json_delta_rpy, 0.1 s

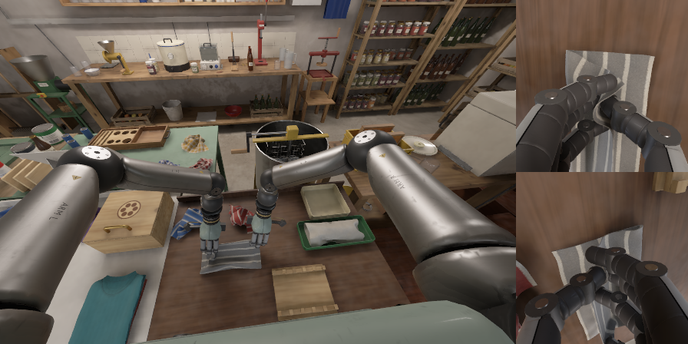R 413 -34 62, -35 21 -91, -93 0 36, 0, tips 0 -5 144, 23 -5 144, 0 8 149, -23 -3 144. L 406 153 65, -36 17 -92, 93 0 -36, 0, tips 0 8 145, 23 4 144, 0 -9 150, -23 4 144. Base. Camera 136 -9 780, 68 -8 -73, -11 -99 0

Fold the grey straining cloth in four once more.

{"right": {"position": {"x": -1.2, "y": 1.8, "z": 2.2}}, "left": {"position": {"x": -1.1, "y": 1.6, "z": 2.1}}}
